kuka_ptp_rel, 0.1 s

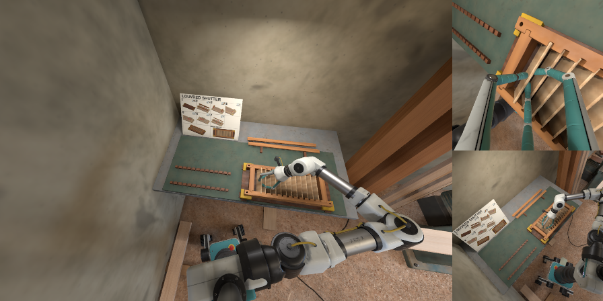R joints 73 97 -83 119 -69 56 -57, 399 -294 70, 19 48 -86, -31 -80 -51, 18, tips 0 -5 198, 18 10 200, -17 11 200. Torso joints 289. Base. Camera 116 -25 998, 50 -10 -86, -21 -98 -1

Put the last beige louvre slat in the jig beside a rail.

GRIP(13.2)
SET_thumb({thumb_x 0.0, thumb_y -4.8, thumb_z 1.5})
SET_index({index_x 0.1, index_y 3.7, index_z 0.6})
SET_middle({middle_x -0.3, middle_y 3.0, middle_z 0.5})
